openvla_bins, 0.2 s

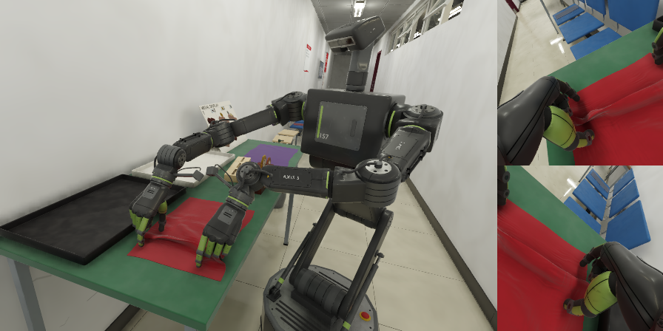R -267 190 729, -11 94 34, -36 28 -89, 42, tips 16 9 124, 15 88 125, 7 44 75, -10 40 66, -22 39 60. L -104 221 671, -31 86 40, 35 -29 89, 36, tips 14 -15 124, 14 -89 125, 7 -43 74, -10 -40 66, -22 -39 59. Base. Camera 1235, 6 -94 -33

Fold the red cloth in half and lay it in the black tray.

131 113 131 128 128 128 141 128 131 128 127 121 129 128 128 128 128 128 128 128 128 128 131 114 132 128 128 128 138 128 127 129 128 132 129 128 128 128 128 128 128 128 128 128 128 128 128
